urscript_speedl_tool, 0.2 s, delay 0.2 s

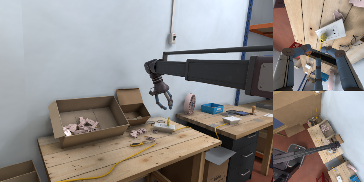R 192 241 990, 42 91 -6, -25 17 95, 37, tips 0 -32 146, 13 8 147, -28 16 147. Camera 392, 1 16 99, 100 -5 0

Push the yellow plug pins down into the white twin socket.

speedl(in_tool([0.000, 0.000, 0.000, 0.00, 0.00, 0.00]), a=5)
rq_move(189)
set_thumb([0.000, 0.000, 0.000])
set_index([0.000, 0.000, 0.000])
set_middle([0.000, 0.000, 0.000])
